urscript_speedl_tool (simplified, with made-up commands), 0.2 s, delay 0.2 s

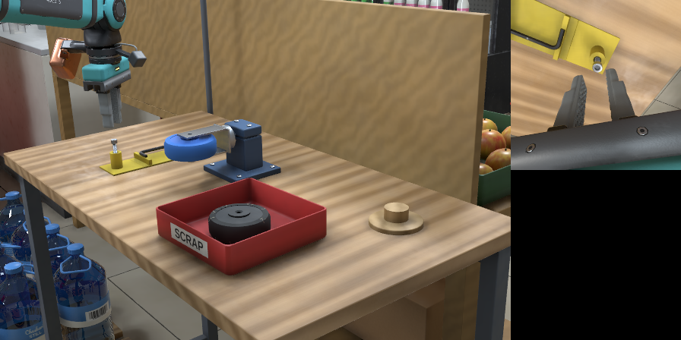R -308 373 1382, 0 100 2, -30 2 -95, 24. Camera 481, -1 34 94, 100 4 0

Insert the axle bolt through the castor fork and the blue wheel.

speedl(in_tool([0.000, 0.000, 0.000, 0.00, 0.00, 0.00]), a=5)
rq_move(200)
